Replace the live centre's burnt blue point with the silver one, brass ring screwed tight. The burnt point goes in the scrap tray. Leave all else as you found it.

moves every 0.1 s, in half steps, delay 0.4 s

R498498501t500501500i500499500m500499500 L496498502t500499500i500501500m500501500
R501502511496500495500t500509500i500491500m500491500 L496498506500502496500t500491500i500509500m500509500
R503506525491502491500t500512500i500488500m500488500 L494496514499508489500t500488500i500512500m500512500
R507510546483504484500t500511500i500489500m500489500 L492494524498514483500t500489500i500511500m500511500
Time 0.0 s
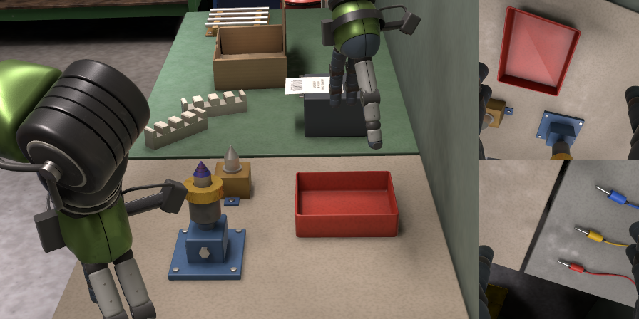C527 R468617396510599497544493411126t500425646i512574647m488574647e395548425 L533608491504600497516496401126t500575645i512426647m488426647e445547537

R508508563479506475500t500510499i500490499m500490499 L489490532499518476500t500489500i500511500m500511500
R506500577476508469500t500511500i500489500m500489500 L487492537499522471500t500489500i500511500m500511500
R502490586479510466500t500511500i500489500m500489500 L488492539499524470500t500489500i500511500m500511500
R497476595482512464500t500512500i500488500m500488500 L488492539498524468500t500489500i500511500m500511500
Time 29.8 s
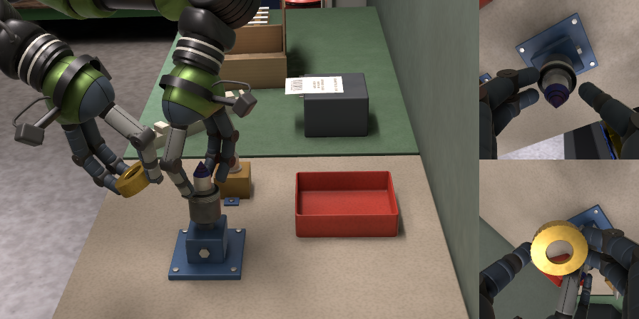C527 R465606451546589499429538559042t500469645i512528646m488528646e341569454 L482620475501600500442501419036t500527645i512474646m488474646e418562536

Lt500491496i500506497m500507497
hold
Lt500490496i500508497m500508497
Lm500509497
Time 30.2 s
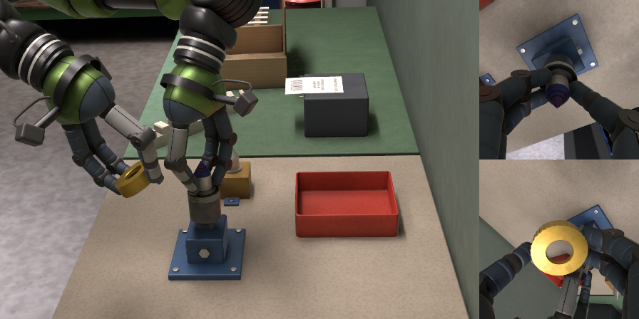C527 R465606451546589499428538559042t500469645i512528646m488528646e341569454 L482620475501600500442500419016t500517646i512484647m488484647e419562536

hold
L498496501
L498482501i500509497
L498464501498500501500m500510497
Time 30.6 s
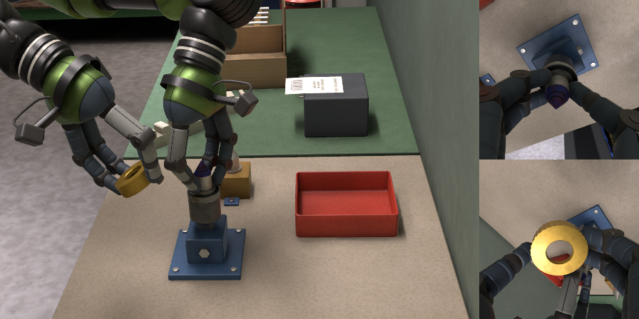C527 R465606451546589499428538559042t500469645i512528646m488528646e341569454 L482620475501600500442501419015t500516644i512484646m488484646e419562536

L501440502
L507428505497500495500
L527442518494500483500
L549468532489500472500
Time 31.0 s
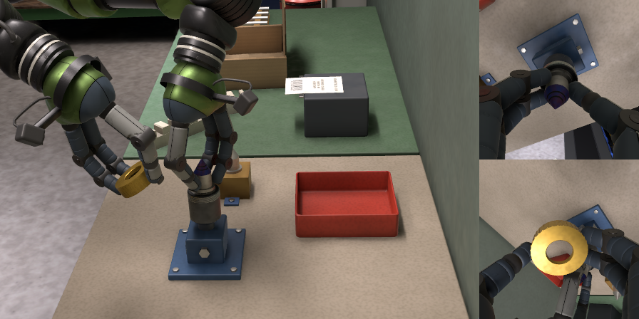C527 R465606451546589499428538559042t500469645i512528646m488528646e341569454 L482619475501600500442501419014t500516644i512484646m488484646e419562536

L563496543486500462500
L569514546484502459500t500491497m500511496
L572524547483502457500
L572530547484500459500
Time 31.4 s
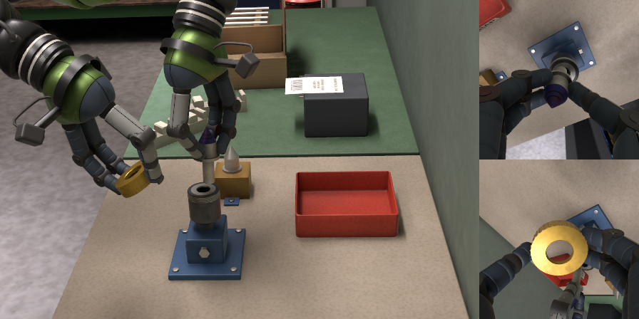C527 R465606451546589499428538559042t500469645i512528646m488528646e341569454 L485609477506600498442502419013t500515644i512485646m488484647e418562536

L571534545484500459500
L570536544485500456500
L570536544485500456500
L571536545485500456500
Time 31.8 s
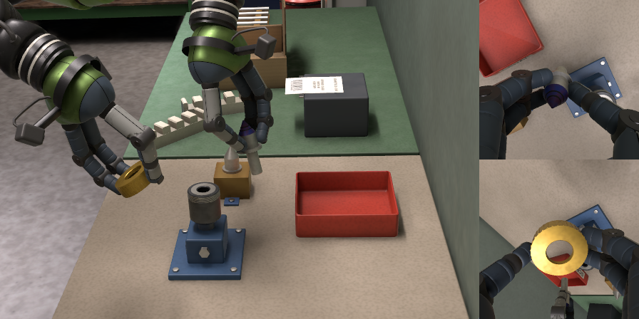C527 R465606451546589499428538559042t500469645i512528646m488528646e341569454 L497611483527596489442507419013t500515644i512486646m488484647e415564542

L571534545483500457500
L568536544484500459500
L560532540487500464500
Rt500530490 L548524530490500471500
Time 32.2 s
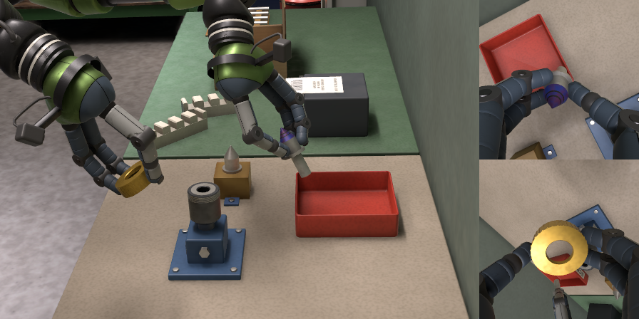C527 R465606451546589499428538559042t500469645i512528646m488528646e341569454 L512617492552583479445514418013t500515644i512486646m488484647e411566547

L528512517493500481500
L511504508
hold
hold
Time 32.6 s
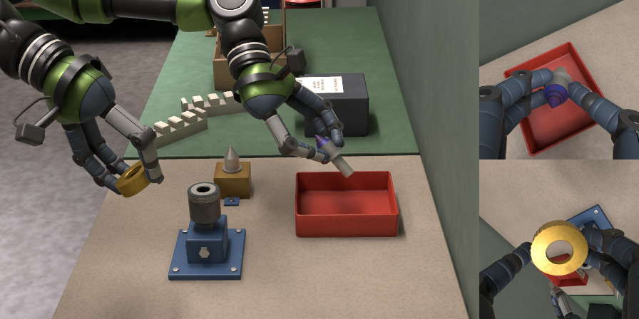C527 R465606451546589499428538559042t500469645i512528646m488528646e341569454 L524623499569566472449519416013t500515644i512486646m488484647e412566549

hold
L500516500
L500534500
L500552500
